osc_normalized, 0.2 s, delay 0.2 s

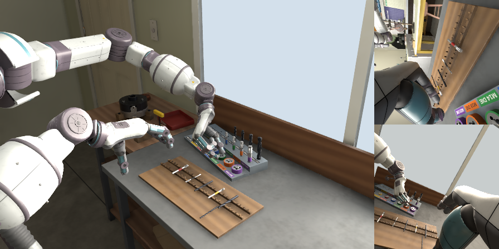R 578 162 282, 12 38 -92, 58 72 37, 119, tips 21 -14 152, 30 130 154, 6 130 154. L 656 537 95, 73 -21 -65, 33 94 7, 4, tips 21 -40 153, 24 -75 155, 9 -54 92. Base. Camera 1068 -556 790, -40 81 -44, 91 42 -5

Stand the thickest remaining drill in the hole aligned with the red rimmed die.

[0.000, 0.000, 0.000, 0.000, 0.000, 0.000, -1.00, 0.000, 0.000, 0.000, 0.000, 0.000, 0.000, 0.000, 0.000, 0.000, 0.098, -0.178, 0.010, 0.284, 0.085, -0.267, 0.93, 0.000, 0.000, 0.000, 0.000, 0.000, 0.000, 0.000, 0.000, 0.000, 0.000, 0.000, 0.000]
